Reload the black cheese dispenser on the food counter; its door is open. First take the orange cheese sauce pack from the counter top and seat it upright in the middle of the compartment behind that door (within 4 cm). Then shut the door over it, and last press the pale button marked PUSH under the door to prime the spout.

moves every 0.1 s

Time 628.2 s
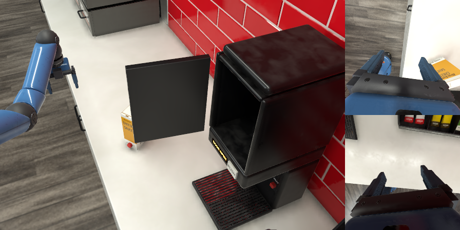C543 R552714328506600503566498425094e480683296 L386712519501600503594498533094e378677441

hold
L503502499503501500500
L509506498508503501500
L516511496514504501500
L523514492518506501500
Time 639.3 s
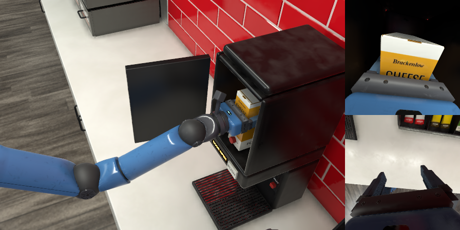C543 R553714328505600502566498425094e480683296 L568658436591493540541500409070e438684387

L527497511500502499500
L516501506500502499500
L506504501
L499502499500501499500
hold
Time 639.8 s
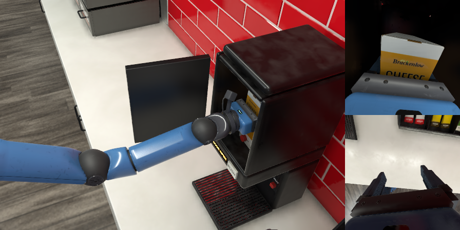C543 R552714328506600502566498425094e480683296 L574661439592491537538500407070e445674391

L499501499
hold
L500503498499500502524
hold
hold
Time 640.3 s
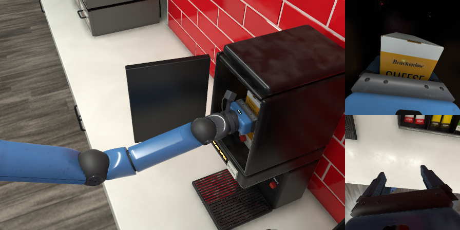C543 R552714328506600503566498425094e480683296 L574661439592492537538500407086e445674391

R499499500
hold
L495501498500499501500
L487501495500498501500
L474501489499498501500
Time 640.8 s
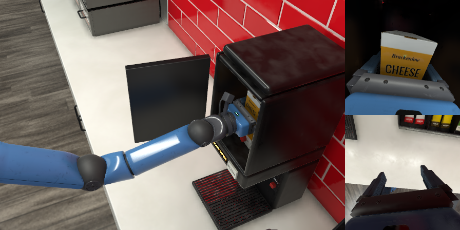C543 R552714328505600502566498425094e480683296 L571662437592494539539500408094e443678390

L463499485499498501500
L455499482499499502500
L451499480498499503460
L451502480497500503460
L451506480496501503460
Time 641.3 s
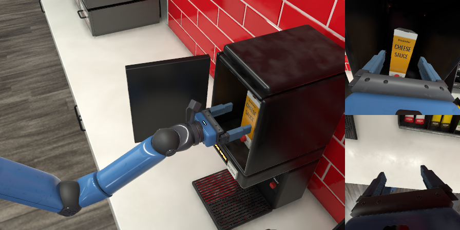C543 R552714328506600503566498425094e480683296 L545663426592500540540498408082e425698382

L452510480494501503460
L452511480492502504460
L452511480490504504460
L451511481488505504460
L451512483487506504460
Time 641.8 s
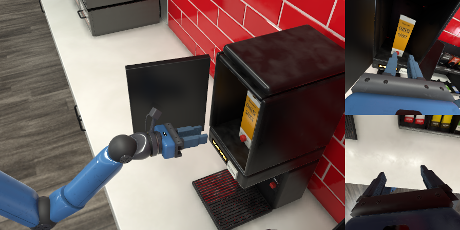C543 R552714328505600503566498425094e480683296 L518669415594514532534484407022e406710377

L451513485487506504471
L450514489486506505500
L449514494486506506500
L449514500486505506500
L449514506486503506500
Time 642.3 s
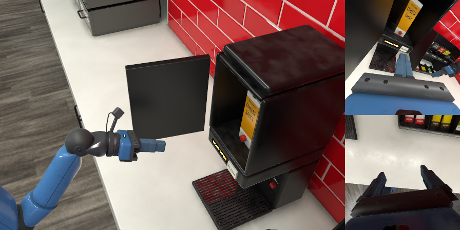C543 R552714328506600503566498425094e480683296 L490677412594529517527464411000e387716374

L449514511486501506500
L452515516487500506500
L457514525487499505500
L462513533488497504500
L469511541489495502500
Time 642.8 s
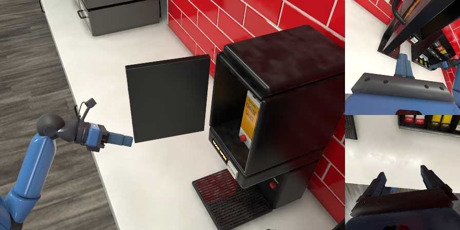C543 R552714328506600503566498425094e480683296 L466684424591540511533446422000e378717373

R500500500 L477509547489495501500
L490507546490497500500
L503505540491500499500
L517503530491503498500
L529501519491506497500
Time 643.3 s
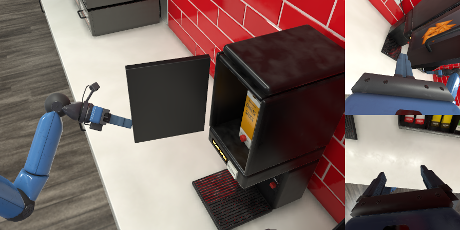C543 R552714328506600503566498425094e480683296 L467687445592539502531432434000e383714387

L531499510493507497500
L524499504495505498500
L514500501497503499500
hold
hold
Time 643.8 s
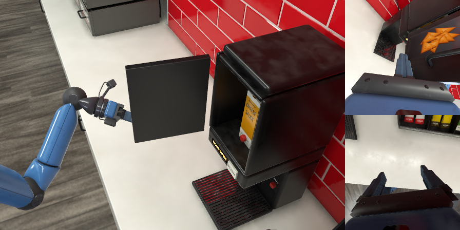C543 R552714328506600503566498425094e480683296 L476687446593537493524427436000e388711394

L499499500
hold
hold
L500500501
L499500501
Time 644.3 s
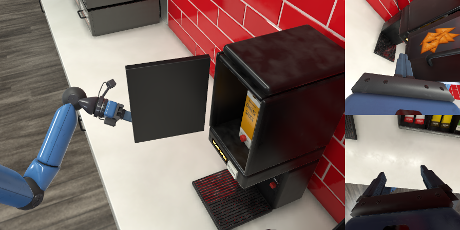C543 R552714328506600503566498425094e480683296 L476687447593537493524427436000e388711395

hold
hold
L501499492501500500500
L504500483503501500500
L507500472504502500500
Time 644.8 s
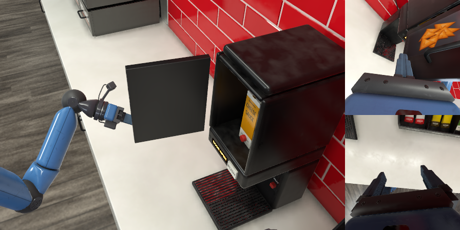C543 R552714328506600502566498425094e480683296 L477687442593537493524429434000e388712392

L510500463505503500500
L514499458505504499500
L517499458506504499500
L521500461507504499500
L525500464507503499500
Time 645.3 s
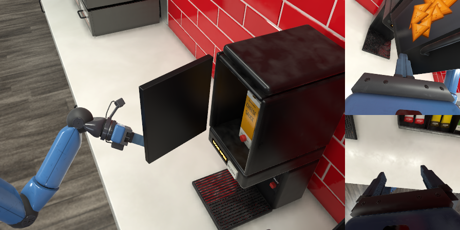C543 R552714328506600503566498425094e480683296 L487687420593537492518437425000e387715382

L529500467507502499500
L532499470508502499500
L535499474509501499500
L538499478509500498500
L540500482510499499500
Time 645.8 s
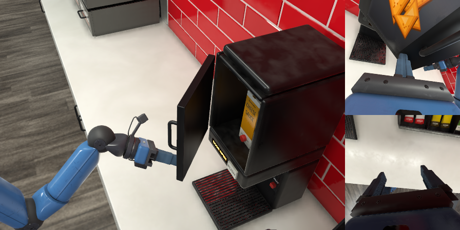C543 R552714328506600502566498425094e480683296 L506687405593536496516450415000e394714378

L541499486510498499500
L540499491510497499500
L537500496511496499500
L533500500511496500500
L529500502510496500500
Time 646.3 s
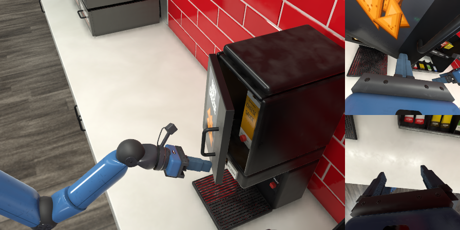C543 R552714328506600503566498425094e480683296 L527687402593535509521468408000e406710377

L526499504509496500500
L523499505508496500500
L520500506507497501500
L518500506506497501500
L516500505505498500500
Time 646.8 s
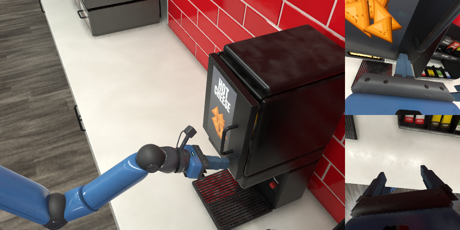C543 R552714328506600503566498425094e480683296 L539687404592534519527481405000e416705376

L513500504503499500500
L507499503
L504499502501499500500
hold
hold
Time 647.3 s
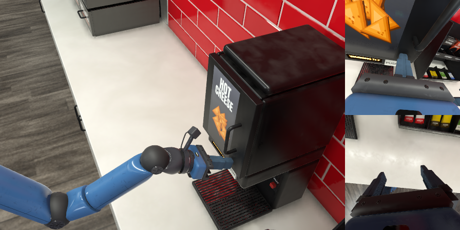C543 R552713328506600503566498425094e480683296 L541687405592534521528484405000e418704376

L497500499501500499500
L491503497503500499500
L484511496503499500500
L481516497503499501500
L485524501504498503500
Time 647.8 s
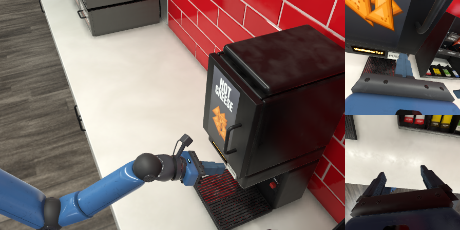C543 R552714328506600503566498425094e480683296 L535693403591533524529489405000e412708374

L492528506504498504500
L497525507502498504500
L500518507502498503500
L501510504
hold
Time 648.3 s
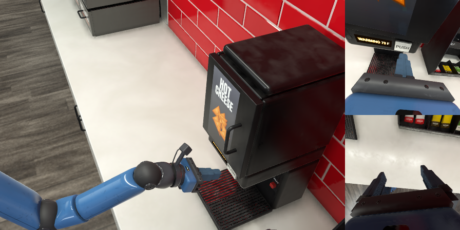C543 R552714328505600502566498425094e480683296 L534703406589537528533494406000e408709374

hold
hold
hold
hold
L499499499
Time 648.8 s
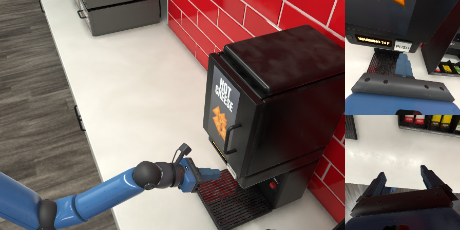C543 R552714328506600503566498425094e480683296 L533703406589537528533494406000e408709374

hold
hold
hold
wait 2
L500500500
hold
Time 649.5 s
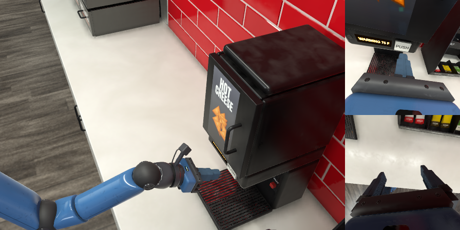C543 R552714328506600503566498425094e480683296 L533703406589537528533494406000e408710374

hold
hold
hold
hold
hold
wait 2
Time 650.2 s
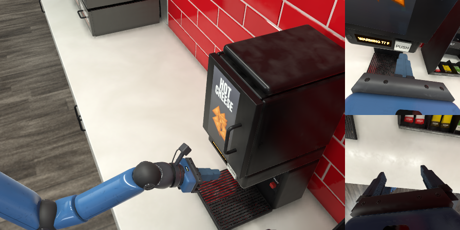C543 R552714328506600503566498425094e480683296 L533703406589537528533494406000e408710374

hold
hold
hold
hold
hold
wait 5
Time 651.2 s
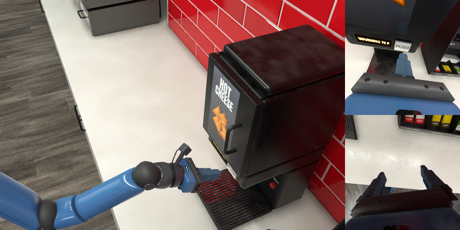C543 R552714328506600503566498425094e480683296 L533703406589537528533494406000e408710374

hold
hold
hold
hold
hold
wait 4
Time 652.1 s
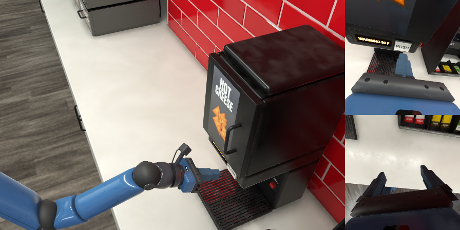C543 R552714328506600503566498425094e480683296 L533703406589537528533494406000e408710374

hold
hold
hold
hold
hold
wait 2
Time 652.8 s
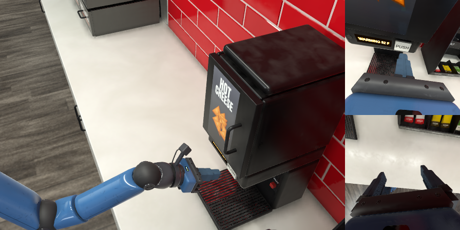C543 R552714328506600503566498425094e480683296 L533703406589537528533494406000e408710374

hold
hold
hold
hold
hold
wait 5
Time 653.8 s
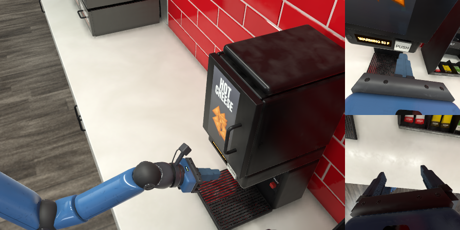C543 R552714328506600503566498425094e480683296 L533703406589537528533494406000e408710374

hold
hold
hold
hold
hold
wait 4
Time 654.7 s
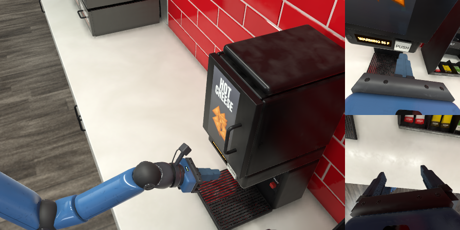C543 R552714328506600503566498425094e480683296 L533703406589537528533494406000e408710374

hold
hold
hold
hold
hold
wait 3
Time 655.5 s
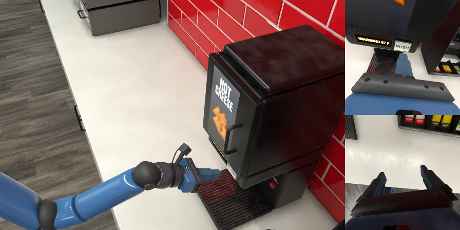C543 R552714328506600503566498425094e480683296 L533703406589537528533494406000e408710374

hold
hold
hold
hold
hold
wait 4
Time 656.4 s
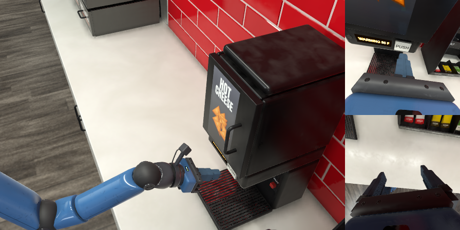C543 R552714328506600503566498425094e480683296 L533703406589537528533494406000e408710374

hold
hold
hold
hold
hold
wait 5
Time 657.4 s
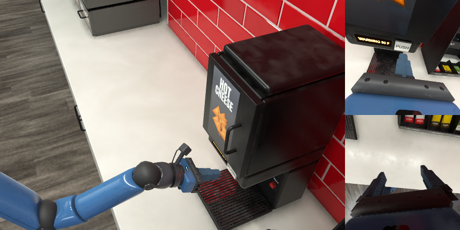C543 R552714328506600503566498425094e480683296 L533703406589537528533494406000e408710374

hold
hold
hold
hold
hold
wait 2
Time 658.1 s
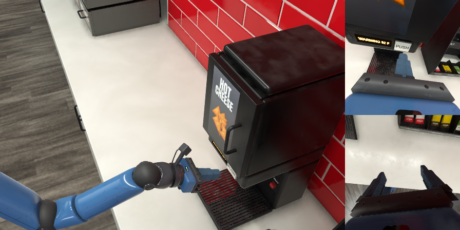C543 R552714328506600503566498425094e480683296 L533703406589537528533494406000e408710374

hold
hold
hold
hold
hold
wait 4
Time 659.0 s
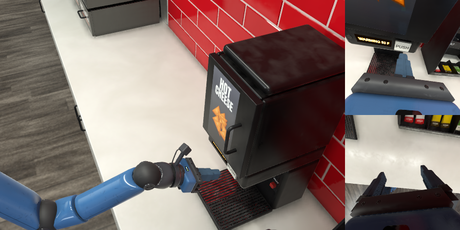C543 R552714328506600503566498425094e480683296 L533703406589537528533494406000e408710374

hold
hold
hold
hold
hold
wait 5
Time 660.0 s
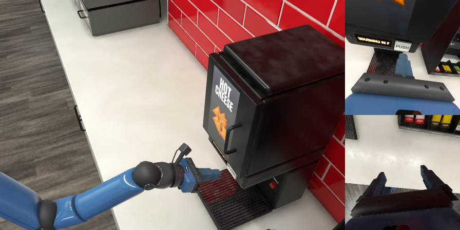C543 R552714328506600503566498425094e480683296 L533703406589537528533494406000e408710374

hold
hold
hold
hold
hold
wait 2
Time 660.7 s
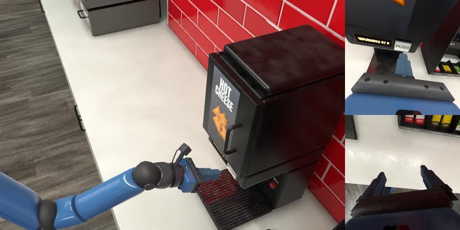C543 R552714328506600503566498425094e480683296 L533703406589537528533494406000e408710374

hold
hold
hold
hold
hold
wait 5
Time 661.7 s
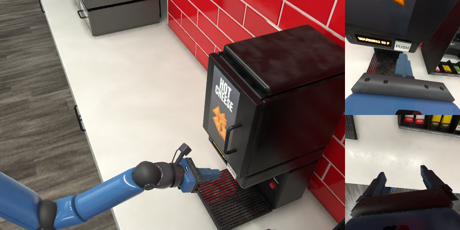C543 R552714328506600503566498425094e480683296 L533703406589537528533494406000e408710374

hold
hold
hold
hold
hold
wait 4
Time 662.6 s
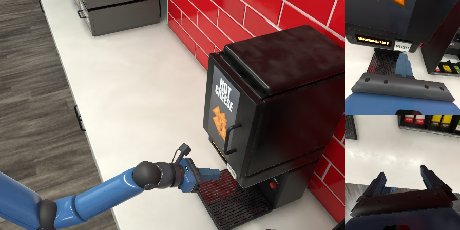C543 R552714328506600503566498425094e480683296 L533703406589537528533494406000e408710374

hold
hold
hold
hold
hold
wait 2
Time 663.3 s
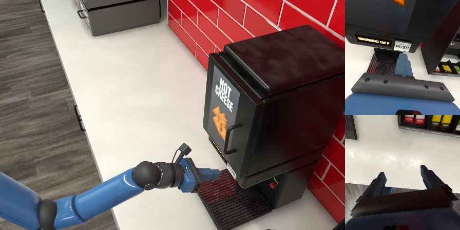C543 R552714328506600503566498425094e480683296 L533703406589537528533494406000e408710374

hold
hold
hold
hold
hold
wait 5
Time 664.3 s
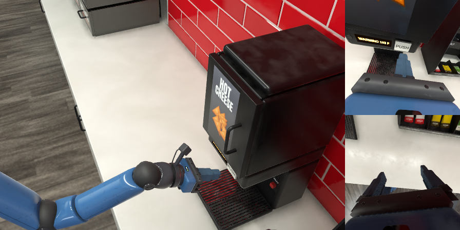C543 R552714328506600503566498425094e480683296 L533703406589537528533494406000e408710374

hold
hold
hold
hold
hold
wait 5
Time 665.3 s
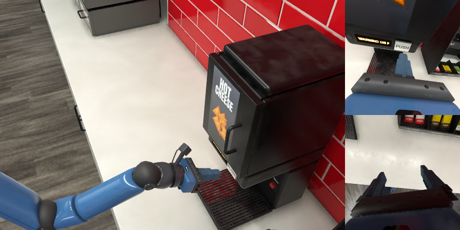C543 R552714328506600503566498425094e480683296 L533703406589537528533494406000e408710374

hold
hold
hold
hold
hold
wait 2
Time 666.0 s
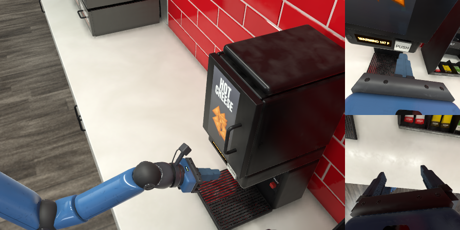C543 R552714328506600503566498425094e480683296 L533703406589537528533494406000e408710374

hold
hold
hold
hold
hold
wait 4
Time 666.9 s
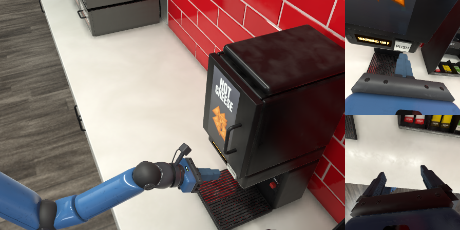C543 R552714328506600503566498425094e480683296 L533703406589537528533494406000e408710374

hold
hold
hold
hold
hold
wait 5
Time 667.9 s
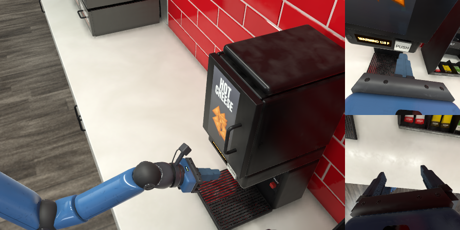C543 R552714328506600503566498425094e480683296 L533703406589537528533494406000e408710374

hold
hold
hold
hold
hold
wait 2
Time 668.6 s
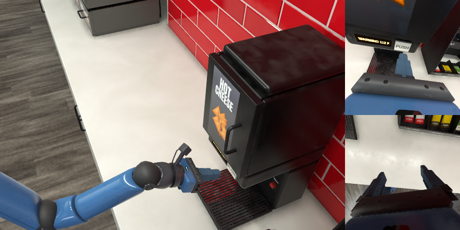C543 R552714328506600503566498425094e480683296 L533703406589537528533494406000e408710374

hold
hold
hold
hold
hold
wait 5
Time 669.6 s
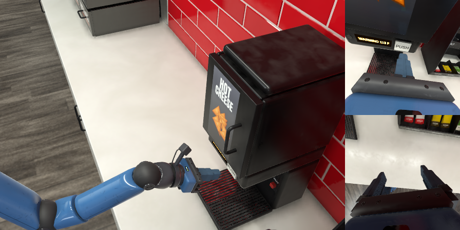C543 R552714328506600503566498425094e480683296 L533703406589537528533494406000e408710374

hold
hold
hold
hold
hold
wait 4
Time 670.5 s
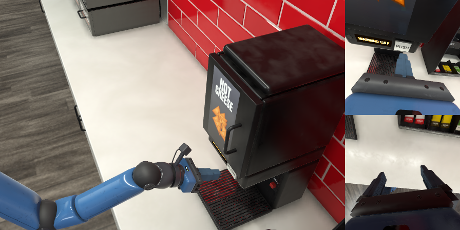C543 R552714328506600503566498425094e480683296 L533703406589537528533494406000e408710374

hold
hold
hold
hold
hold
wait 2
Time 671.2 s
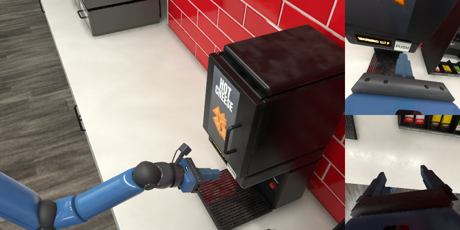C543 R552714328506600503566498425094e480683296 L533703406589537528533494406000e408710374

hold
hold
hold
hold
hold
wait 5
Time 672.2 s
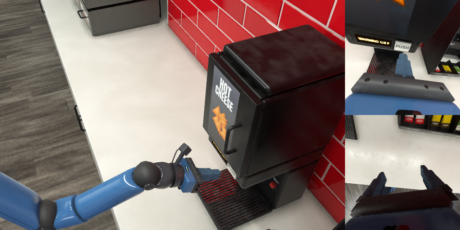C543 R552714328506600503566498425094e480683296 L533703406589537528533494406000e408710374

hold
hold
hold
hold
hold
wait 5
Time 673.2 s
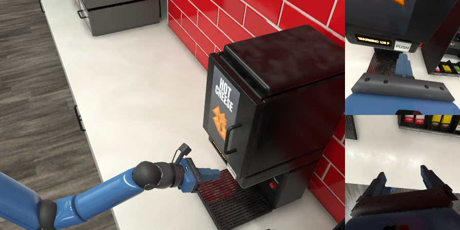C543 R552714328506600503566498425094e480683296 L533703406589537528533494406000e408710374

hold
hold
hold
hold
hold
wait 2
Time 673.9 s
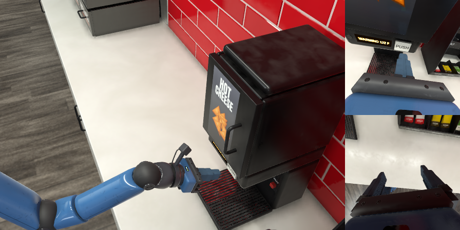C543 R552714328506600503566498425094e480683296 L533703406589537528533494406000e408710374

hold
hold
hold
hold
hold
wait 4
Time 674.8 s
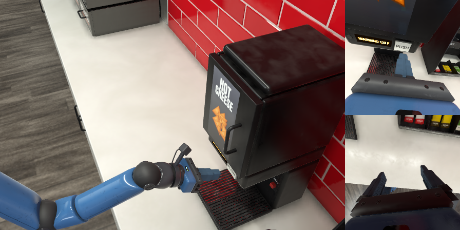C543 R552714328506600503566498425094e480683296 L533703406589537528533494406000e408710374

hold
hold
hold
hold
hold
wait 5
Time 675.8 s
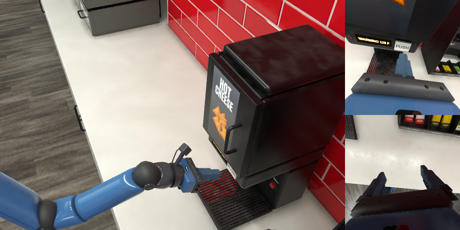C543 R552714328506600503566498425094e480683296 L533703406589537528533494406000e408710374

hold
hold
hold
hold
hold
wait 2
